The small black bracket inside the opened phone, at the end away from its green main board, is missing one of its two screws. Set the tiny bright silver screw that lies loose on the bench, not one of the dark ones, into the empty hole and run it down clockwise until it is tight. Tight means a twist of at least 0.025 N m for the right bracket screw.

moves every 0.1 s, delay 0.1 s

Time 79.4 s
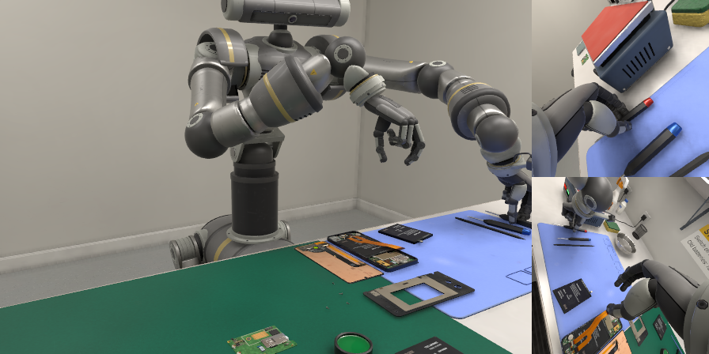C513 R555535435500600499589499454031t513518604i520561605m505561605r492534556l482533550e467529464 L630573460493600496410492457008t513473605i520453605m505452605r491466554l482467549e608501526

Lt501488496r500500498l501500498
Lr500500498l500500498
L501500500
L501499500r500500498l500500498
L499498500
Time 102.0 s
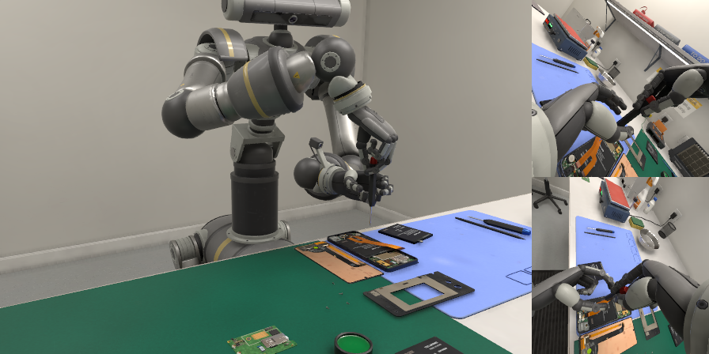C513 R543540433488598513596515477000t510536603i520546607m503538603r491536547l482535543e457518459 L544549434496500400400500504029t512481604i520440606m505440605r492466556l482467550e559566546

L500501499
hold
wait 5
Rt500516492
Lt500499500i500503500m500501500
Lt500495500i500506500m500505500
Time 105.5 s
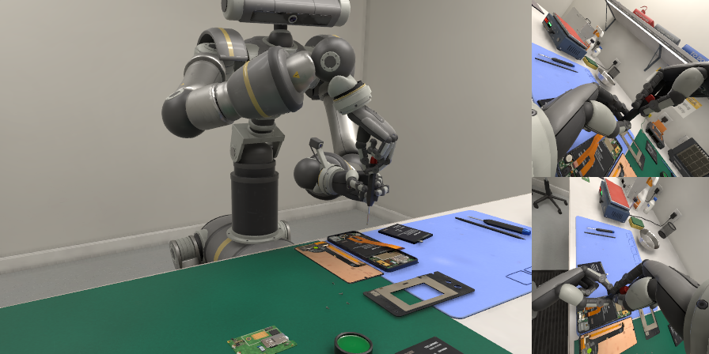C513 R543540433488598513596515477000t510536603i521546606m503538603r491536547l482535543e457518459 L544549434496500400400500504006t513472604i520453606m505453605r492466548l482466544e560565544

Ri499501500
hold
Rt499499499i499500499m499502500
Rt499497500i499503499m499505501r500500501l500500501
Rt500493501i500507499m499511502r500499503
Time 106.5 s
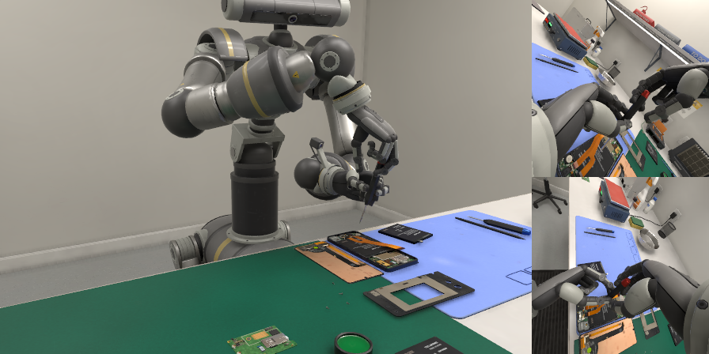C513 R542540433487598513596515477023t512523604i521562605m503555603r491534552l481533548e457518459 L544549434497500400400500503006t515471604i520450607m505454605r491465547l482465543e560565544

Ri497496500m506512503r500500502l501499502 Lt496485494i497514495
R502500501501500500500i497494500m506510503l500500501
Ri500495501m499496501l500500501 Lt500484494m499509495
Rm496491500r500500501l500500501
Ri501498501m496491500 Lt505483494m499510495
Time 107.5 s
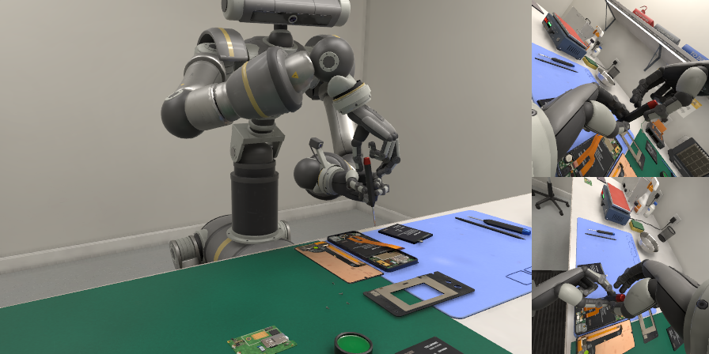C513 R543540433490599510598512481022t512522604i520557605m505557606r492534555l482532550e456518460 L544549434496500400400500504006t510472604i519454606m506452605r491464547l482465543e560565544

R500501500494491494500
R500502500495492493500
R500501500496494495500 Lt505483494i499509496
hold
hold
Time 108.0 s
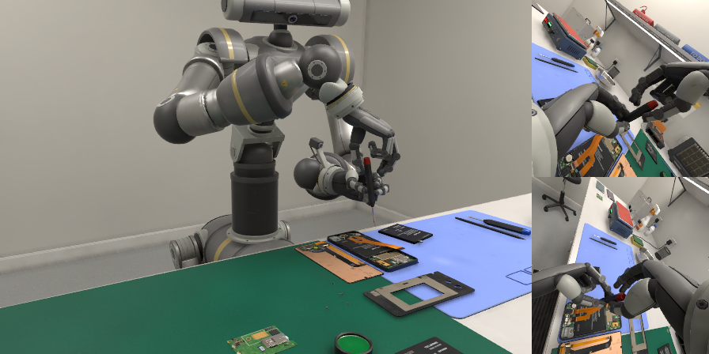C513 R543540432500600499600500496022t512522604i520557605m505557605r492534555l482532550e452521461 L544549434496500400400500504006t510472604i520454606m506452605r491464547l482465543e560565544

hold
hold
Lt505482494
hold
hold
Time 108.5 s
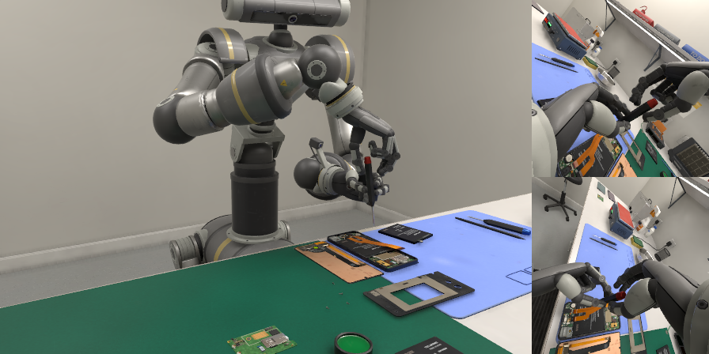C513 R543540432500600499600500496022t512522604i520557605m505557605r492534555l482532550e452521461 L544549434496500400400500504006t512472604i521454606m506452605r491464547l482465543e560565544

hold
R499500500500500497500t500501500i500498500m500498500
R498500500499500494500i500499500m500498499
R496501499498500492500t501510498i500494499m500494498r500500499l500501499
R497502499498500492500t500501500i500498500m500499500r500499500l501500500
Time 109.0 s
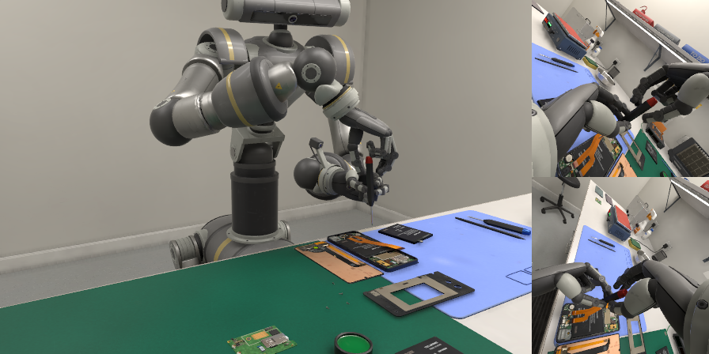C513 R543540432505600498600495496021t513522604i520556605m505555605r492534555l482532550e450522462 L544549434496500400400500504006t512472604i521454606m506453605r491464547l482465543e560565544

R498502500t500505499i500497499m500497499
Rt501512496i499493498m500494498r500500498l500500498
Rt500498501i500501501m500501501r500501500l500500501 Lt505482493
Ri500503501r500500501l500500501
Rt500492503i500503501
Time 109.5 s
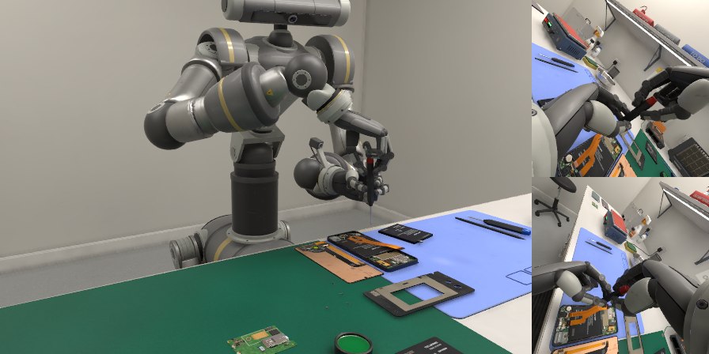C513 R542541432512599496599488496010t513529603i520552605m505551604r492534554l482533549e447524463 L544549434496500400400500504006t513472604i521454606m506453605r491464547l482465543e560565544

Rt500496501
Rt500499500m500501500
hold
hold
R501499501500500502500t500502500i500497500m500498500
R502498501500500505500t500505500i500494500m500495500
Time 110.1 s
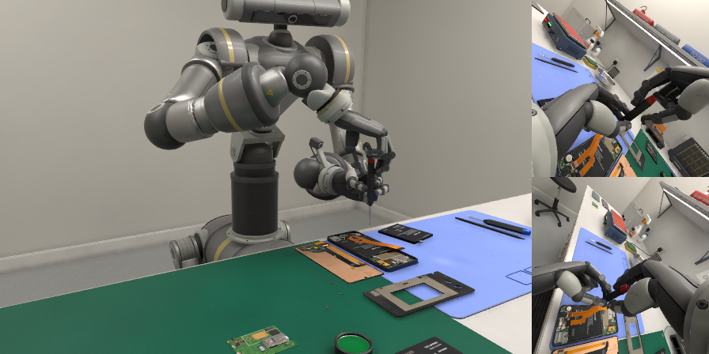C513 R542541432511599497599489496018t513524605i520554606m505554605r492533556l482533550e447524463 L544549434496500400400500504006t513472604i521454606m506453605r491464547l482465543e560565544

R502498501500500506500t500505500i500494500m500495500
R502500500500500506500t500505500i500493500m500494500
R501501500t500505500i500493500m500494500
Rt499500500i500498499m500494500
Rt500505498i499497498m500498498r500500499l500500499
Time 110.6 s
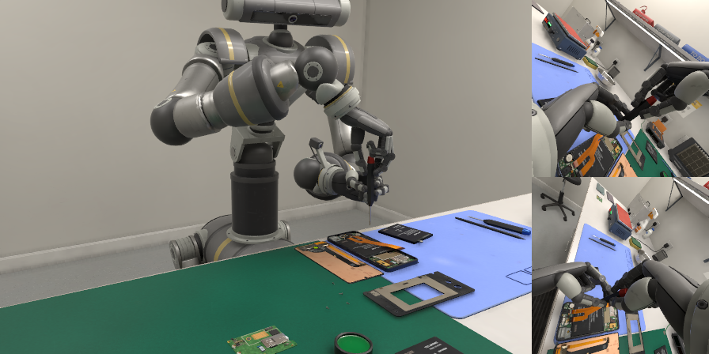C513 R543540432503600497600497496006t513529605i520547607m505547606r492533556l482533550e451522462 L544549434496500400400500504006t513472604i521454606m506453605r491464547l482465543e560565544

Rt501510496i499496497m500498497r500500498l500500498
Rt501510497m500499498r500500497l501500498
Rm500497499l501500498
Rt501507498i499495499r500500498l501501498
Rm500496498r500500498
Rr500500498l500500498
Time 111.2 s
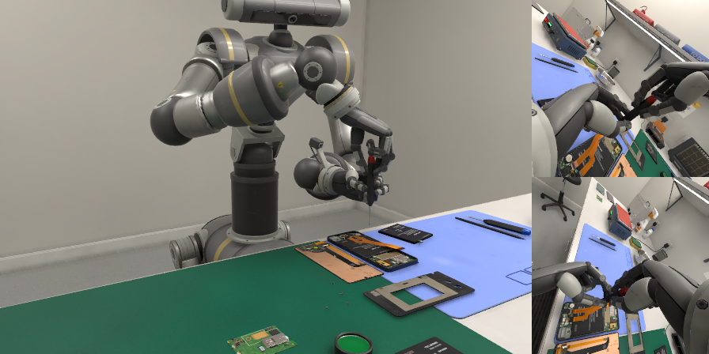C513 R543540432503600497600497496005t513530604i520547606m505548605r492533553l483533547e451522462 L544549434496500400400500504006t513472604i521454606m506453605r491464547l482465543e560565544

hold
Rr500500498l500500498
hold
hold
hold
Rr500501499l500501499
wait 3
Rr500501499 Lt502490497i498505498m499505498
Lt500499500i500501500m500501500
R500500500499501500500 Lt500501500i500499500m500499500
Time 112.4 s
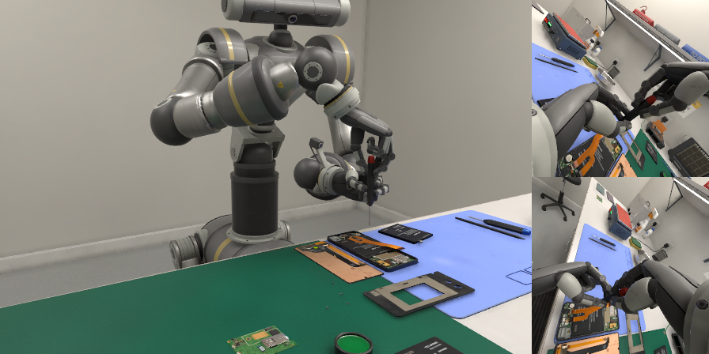C513 R543540432503600497600497496004t513530604i520547606m506548605r492535548l482534544e451522462 L544549434496500400400500504007t513473604i521453606m506453605r491464547l482465543e560565544

L500500501
R500500501500500500500 L500500506t500500499i500499500m500499500
L501500511t500501500i500499500m500499500
R500500500 L502501513t501504500i500495500m500496500
R500500499500499500500 L503501511500500499500t500504500i499492499m500494500r500501503l500501501
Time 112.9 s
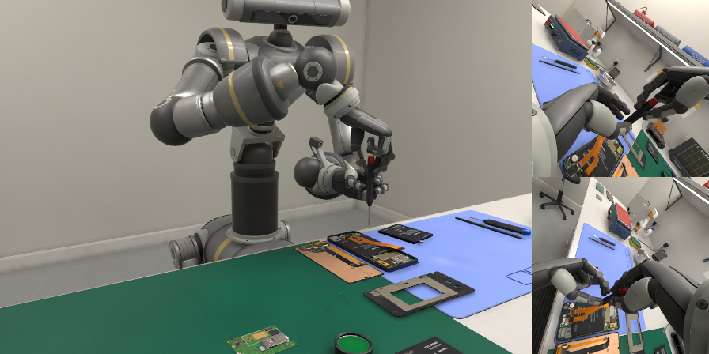C513 R543540433503600496600497495004t513530604i520547606m506547605r492535548l482534544e450522462 L544549437496500400400500504011t513474604i522452606m506451605r491464547l482465543e560566546

R498500498500497500500 L504501508503501493500t500502500i499494499l500502505
R496499498500495500500 L505501506506503486500t499500500r500502506l500501503
R495500498500493500500 L506501505507503482500i499499500r500501503e522498504
R495500498500493500500 L506502504507503482500l500500501e523496503
R494501499500493501500 L507502501507503482500t500499500r500500502
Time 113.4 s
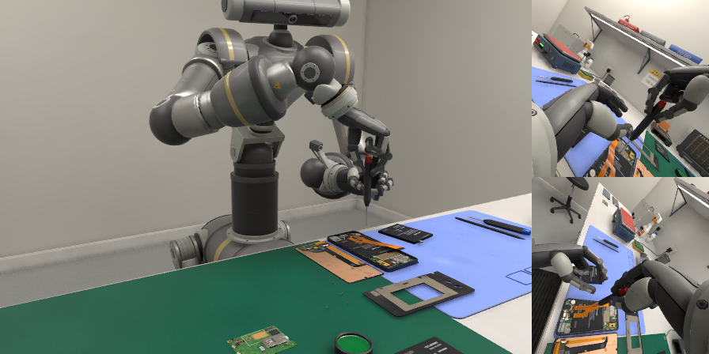C513 R541540432503600496600497504004t513530604i520547606m506547605r492535548l482534544e450522461 L547550441494509401402520508019t513477604i520445605m506445605r492466552l481466546e567566550

R493499500500493501500 L506501500507503482500l500500502
R493500502501493501500 L506502499508503482500
R494501502501493500500 L507502497508504482500r500500502
R494502502500493500500 L507502495507504482500l501500501e519491497
R494501503500493501500 L507503494507503482500e518490495
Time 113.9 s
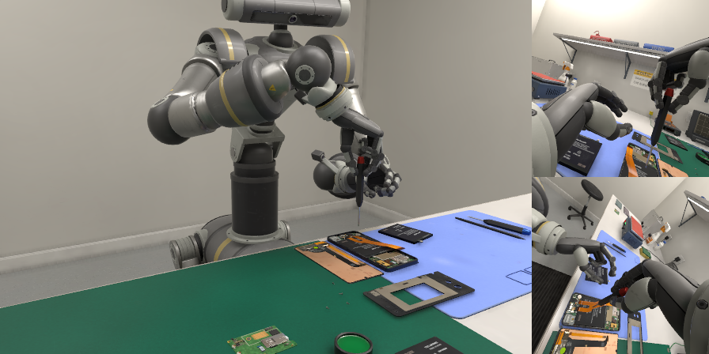C513 R538540432503600497599498516004t513530604i520547606m506547605r492535548l482534544e449521461 L550552440493524403414547518019t513476604i520445605m506445605r492466554l481466548e577564551

R494501503500493501500 L506504493507503482500r500500501e516490495
R495502503500493501500 L506503492507503483500l500500501e514490495
R495503503500493501500 L506504491508503483500e513490494
R495502503501493500500 L505504489508503482500e512489492
R496503503501493500500 L504504489507503482500l500501501
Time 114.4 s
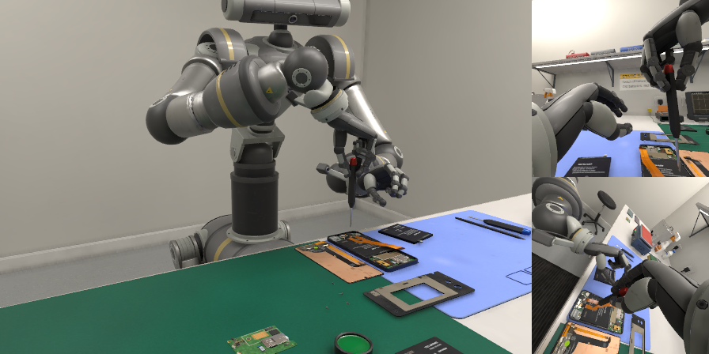C513 R535542434502600498595499530004t513530604i520547606m506547605r492535548l482534544e449521462 L554554436499539408437572531019t513476604i520445605m506445605r492466556l482467550e585558548

R496503503500493501500 L504504488507504482500
R497504503500493501500 L503505487508504483500
R498504502500493500500 L502504486508503483500
R499505501501493500500 L500505486507503482500e506486486
R499505501501494501500 L500505485507503482500
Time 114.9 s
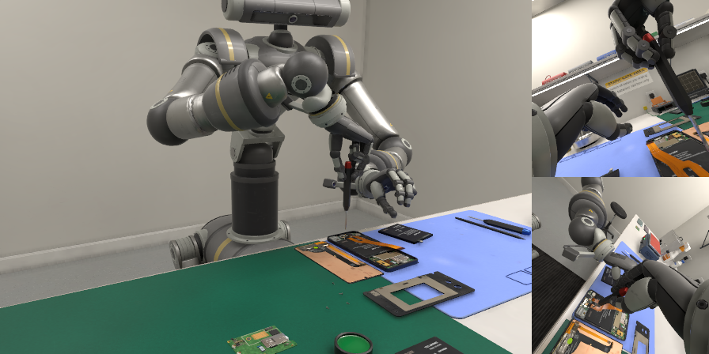C513 R533544435501600499591499542004t513530604i520547606m506547605r492535548l482534544e449522462 L555557429508550414466583545019t513476604i520445605m506445605r492466556l482468550e589552543

R500503501500496501500 L500505484508503482500
R500501500 L497505484508504482500
L496505484507503483500
L495506483507503483500
L493506483507503482500e495485481
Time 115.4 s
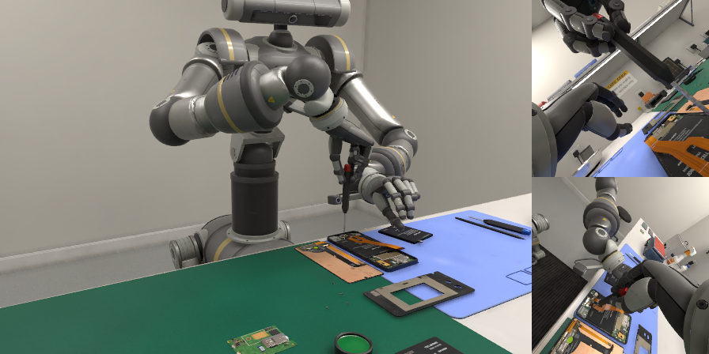C513 R533545435500600499588500547004t513530604i520547606m506547605r492535548l482534544e450522462 L555560420521556420497582557019t513476604i520445605m506445605r492466556l482468550e590545535

L493506484507503483500
Rt502508498i498494498m499497499 L495503490505502490500
hold
hold
hold
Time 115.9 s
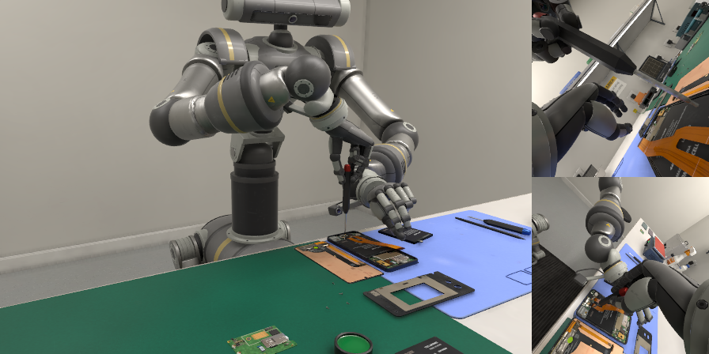C513 R533545435500600499588500547004t513530604i520547606m505547605r492535548l482534544e450522462 L552562415530557424515576563019t513476604i520445605m506445605r492466556l482468550e587540528

R500500500
hold
L500500500
Rt501509497r499501499
Rl500501499
R500500501500503500500
R501501501500508500500
R500502501500512500500i499493497
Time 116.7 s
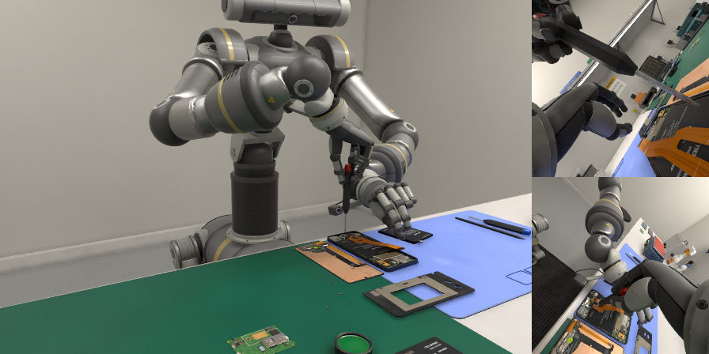C513 R533545436500600499589500545004t513530604i520547606m505547605r491536547l482535543e450522462 L552562415529557424515576563019t513476604i520445605m506445605r492466556l482468550e587540528

R500504502500514500500t501509497
R500504502500514500500e488501502
R501503501500514500500t501510497m500496499
R500503500500512500500
R500502500m500496498
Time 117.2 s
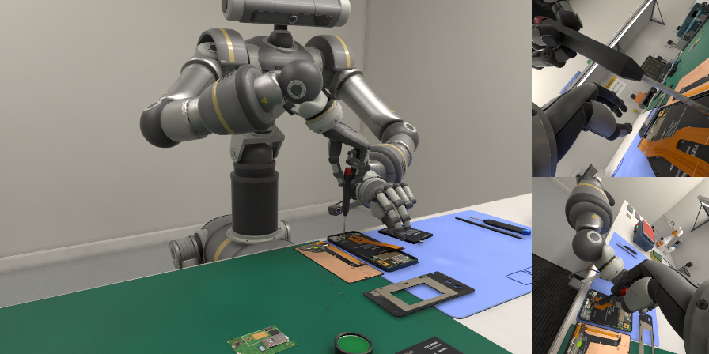C513 R533546436500600499598500522003t513531604i520546605m505547605r491536547l482535543e445523463 L552562415529557424515576563019t513476604i520445605m506445605r492466556l482468550e588540528

hold
hold
hold
hold
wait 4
R500500498
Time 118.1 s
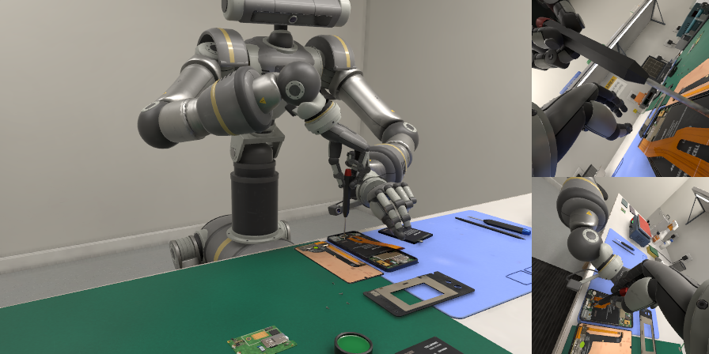C513 R533547436500600499599500517003t513531604i520546605m505547605r491536547l482535543e444524463 L552562415529557423515576563019t513476604i520445605m506445605r492466556l482468550e588540528

R500501497
hold
hold
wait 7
R500501499
hold
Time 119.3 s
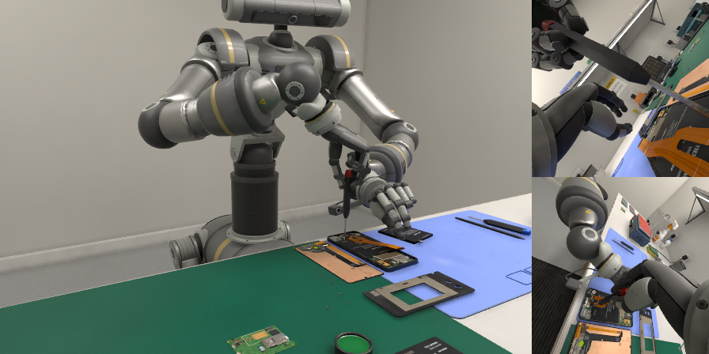C513 R533547436500600499599500517003t513531604i520546605m505547605r491536547l482535543e444524463 L552562415529557423515576563019t513476604i520445605m506445605r492466556l482468550e588540528

R500502500t502511496
hold
hold
hold
hold
hold
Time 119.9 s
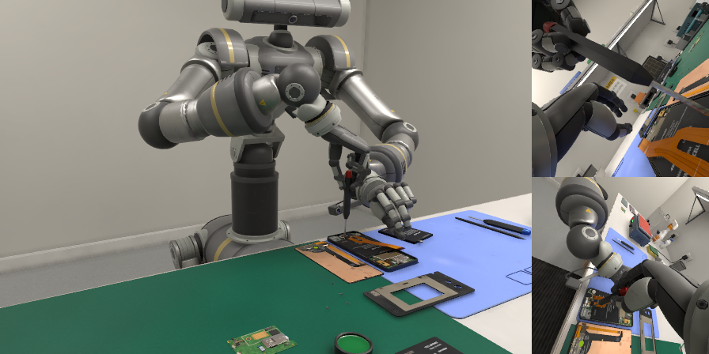C513 R533548435500600499599500517003t513531604i520546605m505547605r491536547l482535543e444524463 L552562415529557423515576563019t513476604i520445605m506445605r492466556l482468550e588540528

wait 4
R500499500
hold
R500499501
hold
hold
hold
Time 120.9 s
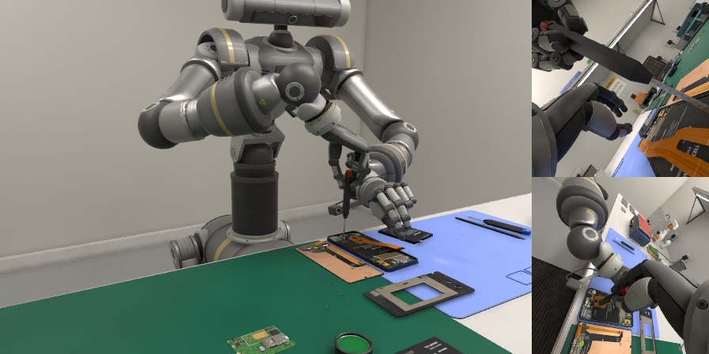C513 R533547436500600499599500517003t513531604i520546605m505547605r491536547l482535543e444524463 L552562415529557423515576563019t513476604i520445605m506445605r492466556l482468550e588540528

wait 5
R501499500
R501498500
R501499501
R501500501
R501501501
R500502500
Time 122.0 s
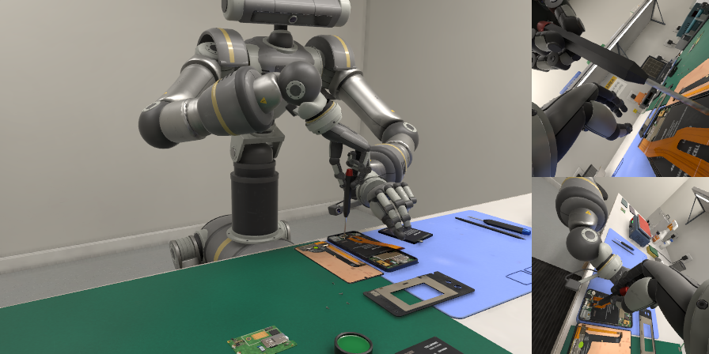C513 R534547436500600499599500517003t513531604i520546605m505547605r491536547l482535543e444524463 L552562415529557423515576563019t513476604i520445605m506445605r492466556l482468550e588540528

R500502500
R500502500
hold
hold
hold
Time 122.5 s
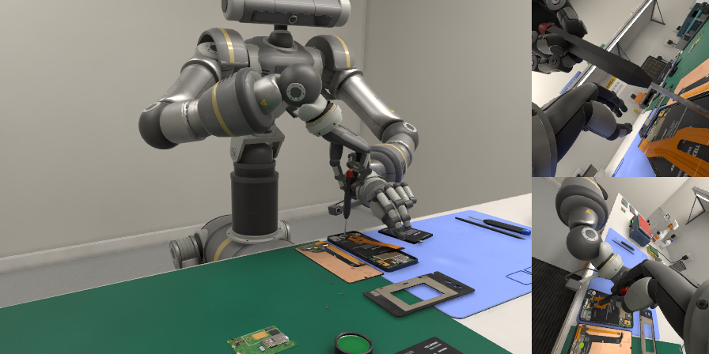C513 R534548436500600499599500517003t513531604i520546605m505547605r491536547l482535543e444524463 L552562415529557423515576563019t513476604i520445605m506445605r492466556l482468550e588540528

hold
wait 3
R500501499500512500500
R500501499500524500500
R500500499500528499500t501509497m500495498
R500499500500528499500
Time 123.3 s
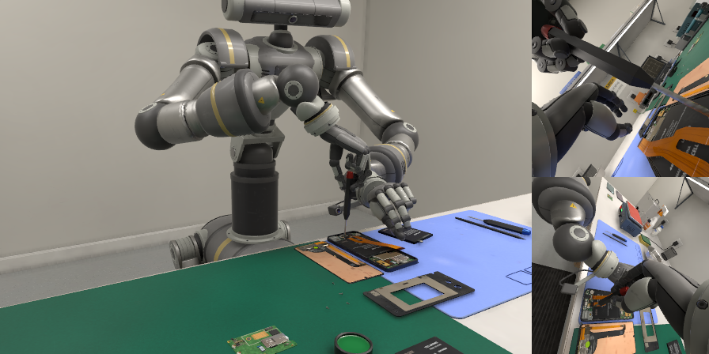C513 R534548436500600499600500494003t513531604i520546605m505547605r491536547l482535543e442524464 L552562415529557423515576563019t513476604i520445605m506445605r492466556l482468550e588540528

R500500500501528500500
R500500499501528500500
R500500499500528499500
R500500499500526499500
R500500500500516500500
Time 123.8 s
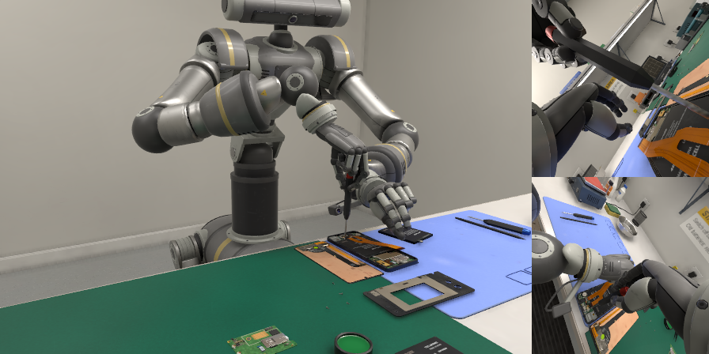C513 R534548435501600499584499446003t513531604i520546605m505547605r491536547l482535543e440526465 L552562415529557423515576563019t513476604i520445605m506445605r492466556l482468550e588540528

R500500500500506500500
hold
hold
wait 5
R500498500
R500497500500497501500
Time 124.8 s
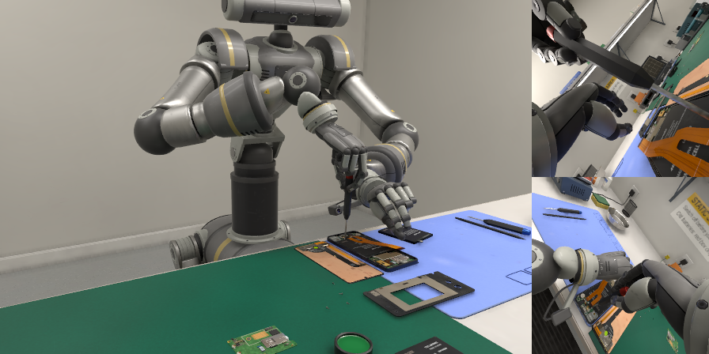C513 R534548435501600499578499438003t513531604i520546605m505547605r491536547l482535543e441527466 L552562415529557423515576563019t513476604i520445605m506445605r492466556l482468550e588540528

R501498500500484501500
R501499501500471500500
R500499501500464500500
R499499501500463500500
R500500500500463500500
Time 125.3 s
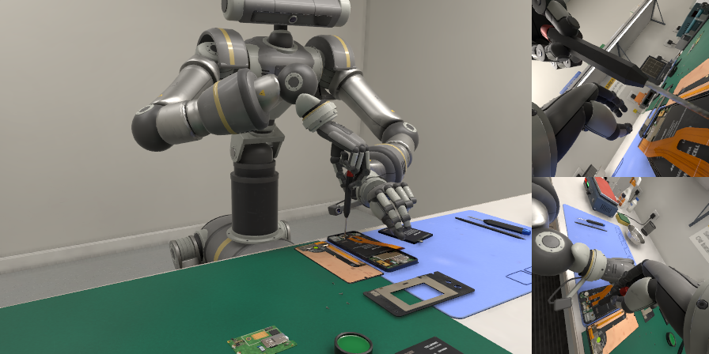C513 R534547436500600499595500470003t513531604i520546605m505547605r491536547l482535543e440525465 L552562415530557423515576563019t513476604i520445605m506445605r492466556l482468550e588540528

R500500500500465500500
R500500501500478500500
R500500501499492500500
hold
R500500500500500500500
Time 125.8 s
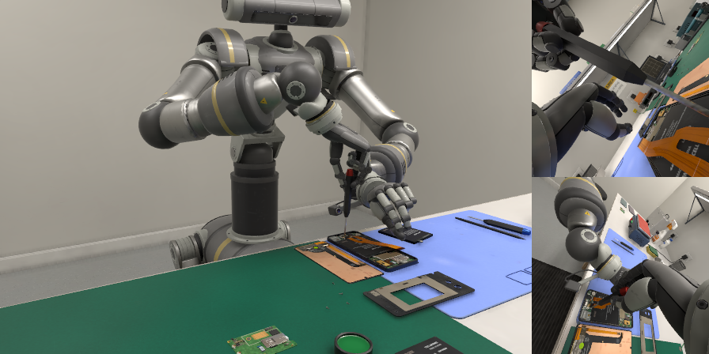C513 R534547436500600500599500516003t513531604i520546605m505547605r491536547l482535543e444524463 L552562415529557424515576563019t513476604i520445605m506445605r492466556l482468550e588540528

hold
hold
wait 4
R500500499
R500501498
R500502499
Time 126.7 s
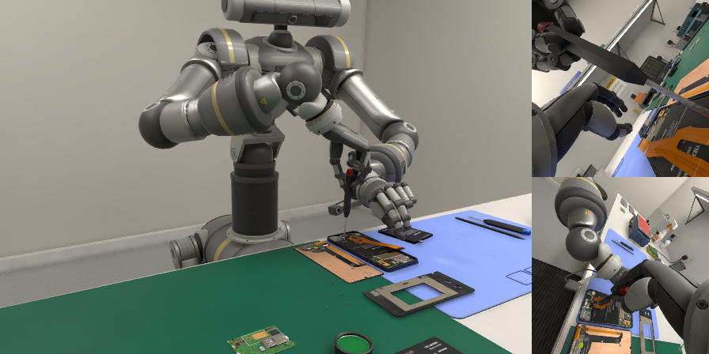C513 R534547436500600499599500517003t513531604i520546605m505547605r491536547l482535543e444524463 L552562415529557423515576563019t513476604i520445605m506445605r492466556l482468550e588540528

R500502500
Re498497500
R500501500
hold
hold
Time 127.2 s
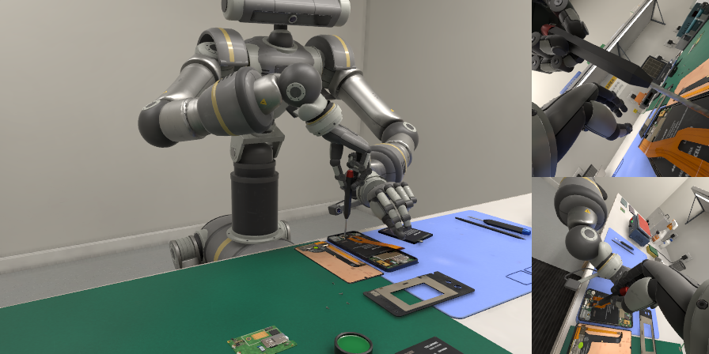C513 R534548436500600499599500517003t513531604i520546605m505547605r491536547l482535543e444523463 L552562415529557423515576563019t513476604i520445605m506445605r492466556l482468550e587540528

hold
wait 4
R500499500
hold
R499500500
R499501500
